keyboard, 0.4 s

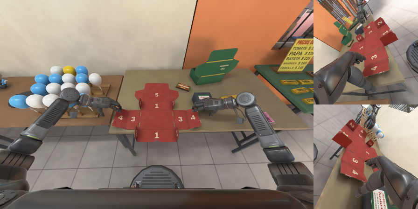R 284 538 370, -14 97 22, -96 -19 21, 95, tips 15 -7 125, 21 101 126, 4 105 125, -13 101 121, -28 101 104. L -283 540 368, 14 99 7, -96 16 -24, 95, tips 15 7 125, 21 -102 126, 4 -104 125, -12 -101 122, -28 -101 104. Base. Head 0 50. Camera 632, 0 78 63, 100 0 0

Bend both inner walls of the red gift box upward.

R> d5 f5 s1 i2 q1 j4 x13 thumb 0 1 -1 index 1 -4 -1 middle 0 -6 0 ring 0 -4 0 little -1 -2 0 L> a5 f5 i3 e1 l4 x13 thumb 0 -2 -1 index 0 6 0 middle 0 6 0 ring 0 2 0 little 0 3 1
